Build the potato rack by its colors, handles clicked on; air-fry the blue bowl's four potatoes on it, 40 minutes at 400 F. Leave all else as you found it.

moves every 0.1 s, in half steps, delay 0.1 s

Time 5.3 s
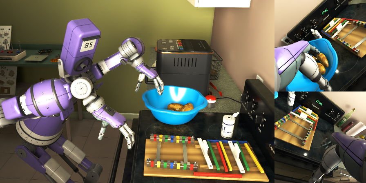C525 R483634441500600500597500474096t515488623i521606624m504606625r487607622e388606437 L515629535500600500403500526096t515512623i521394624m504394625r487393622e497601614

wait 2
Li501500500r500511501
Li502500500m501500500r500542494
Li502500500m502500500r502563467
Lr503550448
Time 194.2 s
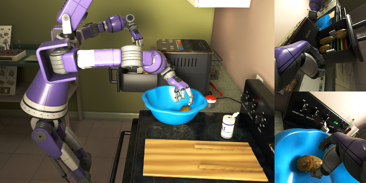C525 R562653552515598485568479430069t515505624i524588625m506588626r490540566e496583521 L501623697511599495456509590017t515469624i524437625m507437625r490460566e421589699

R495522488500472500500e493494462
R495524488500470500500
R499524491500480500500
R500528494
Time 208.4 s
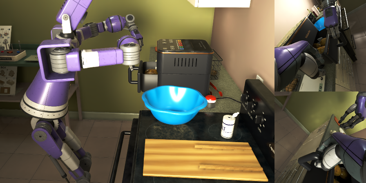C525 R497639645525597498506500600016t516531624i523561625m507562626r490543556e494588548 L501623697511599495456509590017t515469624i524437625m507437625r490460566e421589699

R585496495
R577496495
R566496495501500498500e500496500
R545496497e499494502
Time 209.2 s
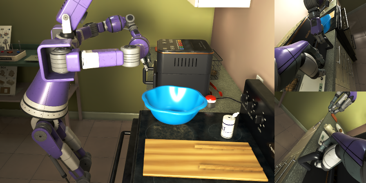C525 R518639644526597499506500600016t516531624i523561625m507562626r490543556e494590547 L501623697511599495456509590017t515469624i524437625m507437625r490460566e421588699

R515494498
R515494498
R513496498
hold
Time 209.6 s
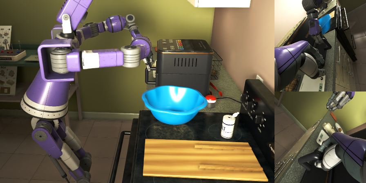C525 R521639643525597499506500600016t516531624i523561625m507562626r490543556e494590547 L501623697511599495456509590017t515469624i524437625m507437625r490460566e421588699

hold
R504496499
hold
Li500499500
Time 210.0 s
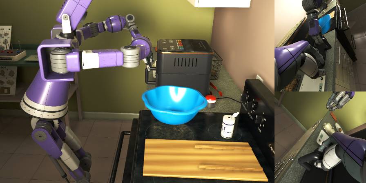C525 R521639643526597499506500600016t516531624i523561625m508562626r490543556e493590547 L501623697511599495456509590017t515469624i524437625m507437625r490460566e421588699

Lt515494500i501489502m500495502r500500502
Lt538477491i503460498m500471506r500501516
Lt548460476i503438486m499440498r497475547
Rt499527489i499489496m498483491 Lt534448462i501437472m498429484r493424546
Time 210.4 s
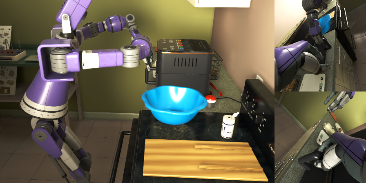C525 R521639643526597499506500600016t516531624i523561625m508562626r490543556e493590547 L501623697511599495456509590032t553449616i527397624m507406631r490459588e421588699

Lt503447456i499465479m497444474r493403516
Lt491466471i499485487r496422482
Lt494487488i500494494m499492493r500473486
Lt499501501i497506506m500507506r500495495
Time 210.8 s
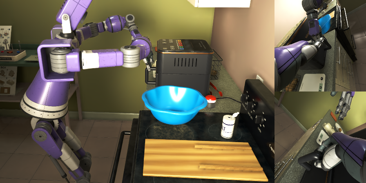C525 R521639643526597499506500600016t516531624i524561625m508561625r490543556e493590548 L501623697511599495456509590028t560399575i526360600m504351606r483360602e421588699

Lt498515510i491537524m499546521r501525515
Lt487529514i491571527m500588503r503567512
Lt475540508i495578514m502590464r506591478
Lt467540496i499552501m503554448r506569452
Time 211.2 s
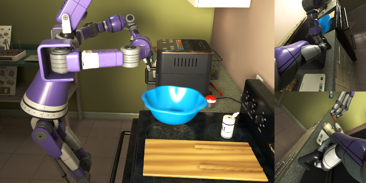C525 R521639643526597499506500600016t516531624i524561625m508561625r490543556e493590548 L501623697511599495456509590000t546426589i516426629m504441610r487432613e421588699

Lt477528492i501522497r503528454
Lt488514495i500505499m500501489
Lt496505498m500500497r500500492
R500500500 Lt497503498i500505499
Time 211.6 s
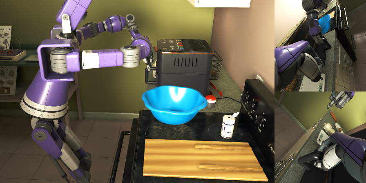C525 R521639643526597499506500600016t516531624i524561625m508561625r490543556e493590548 L501623697511599495456509590000t524453582i517447626m506456575r490460567e421588699

hold
hold
Lt499501500
R500500500
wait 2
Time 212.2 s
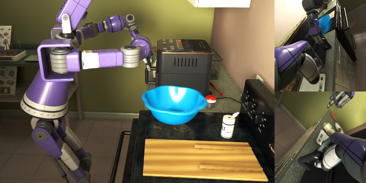C525 R521640643526597499507499600015t516531624i524561625m508561625r490543556e493590548 L501623697511599495456509590000t521456580i517452625m506456574r490460566e421588699

hold
Rt499526490i498491497m498484492 L503498499
Rt499513496i499496499m499492497 L506486495500498500500
Rt500499500i501500500m499500500 L513472491498494499500
R503496499i500501500m500501500 L523448486496490499500
R505496497t500499500i500502500m500501500 L531430480494486498500
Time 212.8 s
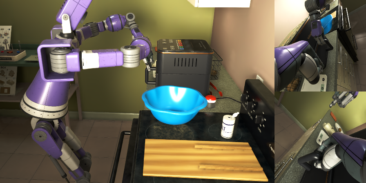C525 R521639643526597499506500600019t516528625i525562625m508563626r490543556e493590548 L503617696512599494453511588000t521456580i517452625m506456574r490460566e422587699

R505496497t499499500i500502500m500502500 L539410474493482496500
Rt499498499i500503499m500503499 L545402470491480495500
R500496500t499492500i500508500m499509499r500498504 L549400469490478497500
R498494499t499493500i499508500r500499505 L555404465489474496500e537460482
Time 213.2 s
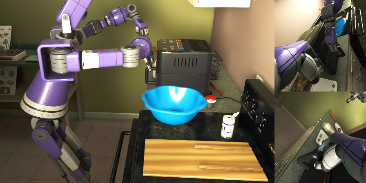C525 R521638643526597499506500600027t515525624i525567625m508568625r490543556e493590548 L512598690515598490442517580000t521456580i517452625m506456574r490460566e430582696

R498484499t500496500m499505500r500499505 L566418457487470494500
R498472499t500499500r500499506 L577434448486464491500
R500456500 L587468443486460490500
R499450497r500499504 L589498442485458487500
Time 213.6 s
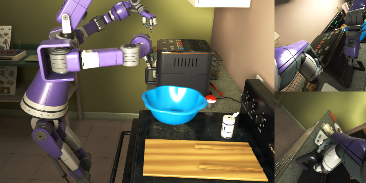C525 R521633643526597499506500600037t515521624i524572625m507573625r490541564e493587547 L528585680523596486426527561000t521456580i517452625m506456574r490460566e436577692

R485462474 L579522447487462488500
R471478451500502500500 L566534456488468490500
R465490439500506500500e511482432 L547532464492478491500
R465500439502512501500e507486435 L532526477495486494500
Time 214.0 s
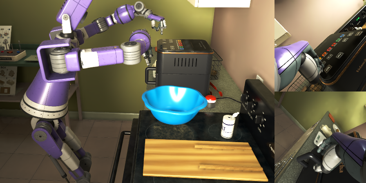C525 R516627635526596498508499600037t515521624i524572625m507573625r490540566e495583538 L542589670532593484416536541000t521456580i517452625m506456574r490460566e439580692

R465508443505522504500e504494439 L515514492497492497500
R465516445506532506500
R463518445508536507500
R462520440509538505500 L498500499
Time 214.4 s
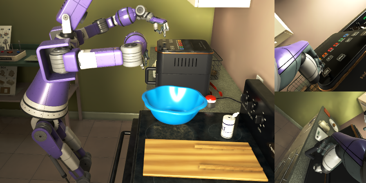C525 R509630624523597498527495596037t515521624i524572625m507573625r490540566e496583526 L544591669534593484415538537000t521456580i517452625m506456574r490460566e439581691

R461522438507538504500
R464522441507534504500
R471518453505528504500
R479512466503522503500
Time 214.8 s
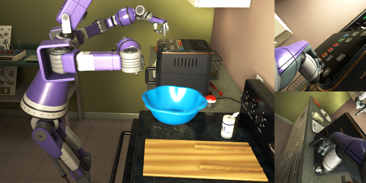C525 R502634612521598498550491586037t515521624i524572625m507573625r490540566e495587517 L544591669534593484415538537000t521456580i517452625m506456574r490460566e439581692

R488506484
hold
R500500500499500502500
hold
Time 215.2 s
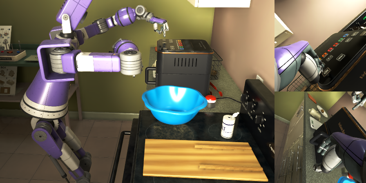C525 R500635609520598498554491584037t515521624i524572625m507573625r490540566e495588516 L544591669534593484415538537000t521456580i517452625m506456574r490460566e439581692

hold
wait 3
R500502500
hold
hold
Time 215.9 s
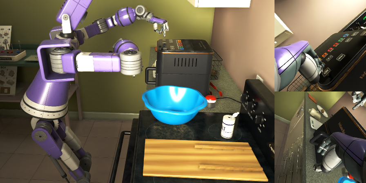C525 R500635609519598498554491584037t515521624i524572625m507573625r490540566e495588516 L544591669534593484415538537000t521456580i517452625m506456574r490460566e439581692

hold
L503516499
L504532499
L504540499
L502532501
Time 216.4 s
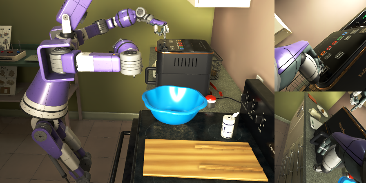C525 R500635609519598498554491584037t515521624i524572625m507573625r490540566e495588516 L545596669535592484415538537000t521456580i517452624m506456574r490460566e439583692

L500502500i500502500e496494501
L500480500
L503476499i500502499
Li500499500
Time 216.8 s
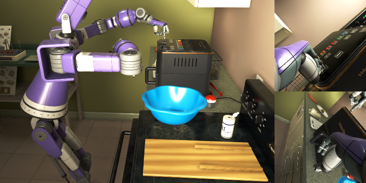C525 R500635609519598498554491584037t515521624i524572625m507573625r490540566e495588516 L545594669534593484415538537000t521456580i518454624m506456574r490460566e439581692

L500496500
Li500498501
L500498500
L501500498
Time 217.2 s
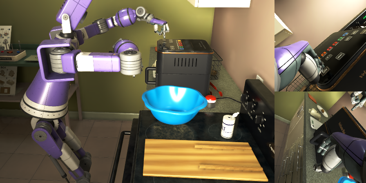C525 R500635609519598498554491584037t515521624i524572625m507573625r490540566e495588516 L545593669534593484415538537000t521456580i518453624m506456574r490460566e439581692

L502498480
L505498456502500501500
L510498426
R500500500 L514498408
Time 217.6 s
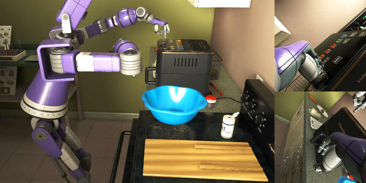C525 R500635610519598498554491584037t515521624i524572625m507573625r490540566e495588516 L546593661534593485415537537000t521456580i518453624m506456574r490460566e441580691

L514498395e527482481
L514498395
L514498395
L515502392
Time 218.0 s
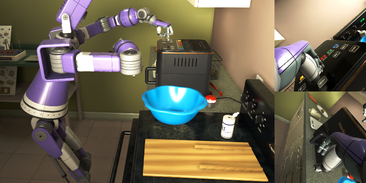C525 R500635610519598498554491584037t515521624i524572625m507573625r490540566e495588516 L549593637534593485415537537000t521456580i518453624m506456574r490460566e447577686

L514500393e540482464
L513502397e539480462
R500500500 L510502419
L508504442
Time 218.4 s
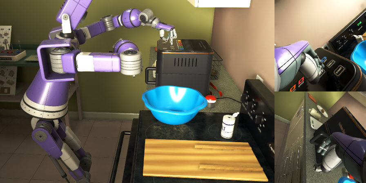C525 R500635610519598498554491584037t515521624i524572625m507573625r490540566e495587516 L552593619534593485415537537000t521456580i518453624m506456574r490460566e455574678

L504510472
L501518490
L500526500
L500528500
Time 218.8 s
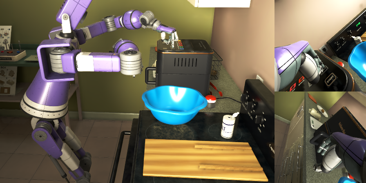C525 R500635610519598498554491584037t515521624i524572625m507573625r490540566e495588516 L552596615534593485415537537000t521456580i518453624m506456574r490460566e457575677

L500502500
L500480500i499499500
L503482499
L500500500
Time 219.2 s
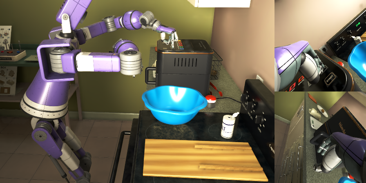C525 R500635610519598498554491584037t515521624i524572625m507573625r490540566e495588516 L552594615534593485415537537000t521456580i517454624m506456574r490460566e457574677

L499526502
L499528502i500498501
L500500500e497494501
L502480501e499480496
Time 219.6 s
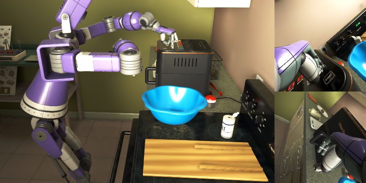C525 R500635610519598498554491584037t515521624i524572625m507573625r490540566e495588516 L552596615534593485415538537000t521456580i517453624m506456574r490460566e457575677

L503482499e501488496
Re500492500 L501500498
L500526500
L499526502
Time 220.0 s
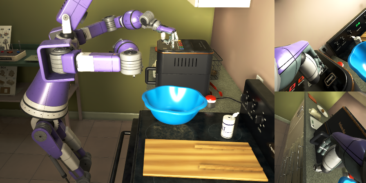C525 R500635610519598498554491584037t515521624i524572625m507573625r490540566e495587516 L552596615534593485415537537000t521456580i518452625m506456574r490460566e457575677

L499500502
L500480500
L504482499
L502500501
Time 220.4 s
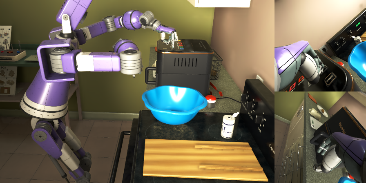C525 R500635610519598498554491584037t515521624i524572625m507573625r490540566e495587516 L552594615534593485415537537000t521456580i517452625m506456574r490460566e457574677

L500524500
L498528499
L500500500
L500478500
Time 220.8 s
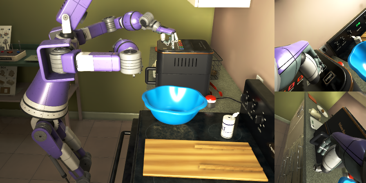C525 R500635610519598498554491584037t515521624i524572625m507573625r490540566e495587516 L552596615534593485415538537000t521456580i517451625m506456574r490460566e457575677

L503474499
L500484500e499486497
hold
hold
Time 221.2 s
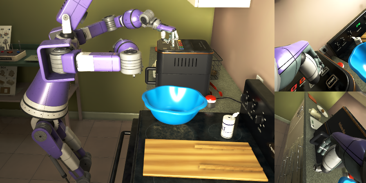C525 R500635610519598498554491584037t515521624i524572625m507573625r490540566e495587516 L552593615534593485415537537000t521456580i517452625m506456574r490460566e457573677

L480498502
L460496502
L446498504
L451504504
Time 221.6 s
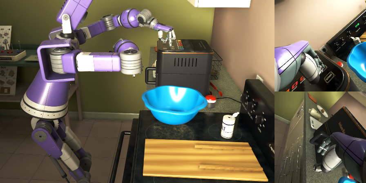C525 R500635610519598498554491584037t515521624i524572625m507573625r490540566e495587516 L545593616534593485415537537000t521456580i517452625m506456574r490460566e453573680

L470510503
L489518501
L498528499
L501530498
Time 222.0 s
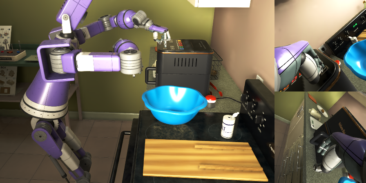C525 R500635610519598498554491584037t515521624i524572625m507573625r490540566e495587516 L541596616534593485415537537000t521456580i517452625m506456574r490460566e450575683

L500500500
L500476500e499480496
L499460502
L489458507
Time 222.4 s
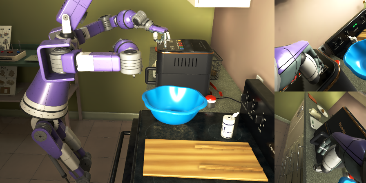C525 R500635610519598498554491584037t515521624i524572625m507573625r490540566e495587516 L541592616534593485415537537000t521456580i517452625m506456574r490460566e450572683

L464470520
L443478535
L430486543
L428492545
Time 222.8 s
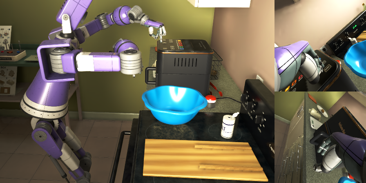C525 R500635610519598498554491584037t515521624i524572625m507573625r490540566e495587516 L531587622534593485415538537000t521456580i517452625m506456574r490460566e442572689

L428492543
L428492543
L428492543
L431494541
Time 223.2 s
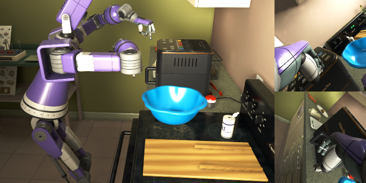C525 R500635610519598498554491584037t515521624i524572625m507573625r490540566e495587516 L517586631535593485415538537000t521456580i517452625m506456574r490460566e428575696

L443494535
L459496523
L479498512
hold
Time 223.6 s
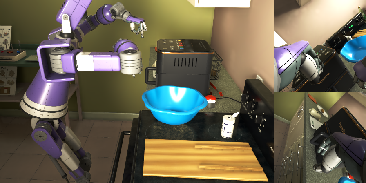C525 R500635610519598498554491584037t515521624i524572625m507573625r490540566e495587516 L507585636534593485415538537000t521456580i517452625m506456574r490460566e418578699

hold
hold
hold
hold
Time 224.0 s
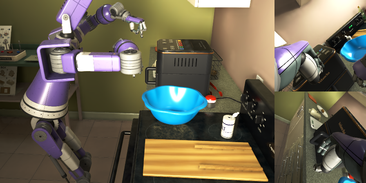C525 R500635610519598498554491584037t515521624i524572625m507573625r490540566e495587516 L507585637534593485415537537000t521456580i517452625m506456574r490460566e418577699

hold
hold
hold
hold
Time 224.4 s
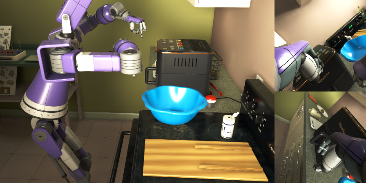C525 R500635610519598498554491584037t515521624i524572625m507573625r490540566e495587516 L507585637534593485415537537000t521456580i517452625m506456574r490460566e418577699

hold
hold
hold
hold
